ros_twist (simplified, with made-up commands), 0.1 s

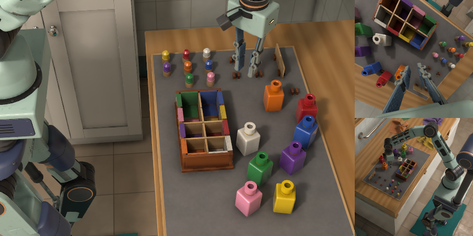R 564 75 137, 0 -1 -100, -73 68 -1, 24. Base. Camera 333 -857 1037, 5 65 -76, 100 -8 0

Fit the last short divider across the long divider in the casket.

twist: {linear: {x: 0.103, y: 0.123, z: -0.053}, angular: {x: -0.01, y: 0.04, z: 0.70}}
gripper: {position: 0.024}
cmd_vel: {linear: {x: 0.000, y: 0.000}, angular: {z: 0.00}}
